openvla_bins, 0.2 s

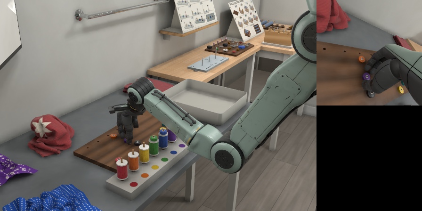R -116 117 1347, -1 91 41, -34 -39 85, 28, tips 19 33 149, 31 81 150, 8 80 150, -13 48 79. Base. Camera 701, 1 -91 -41

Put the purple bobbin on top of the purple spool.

128 131 129 128 128 128 41 128 130 128 128 126 128 128 125 128 128 128 128 128 128 128
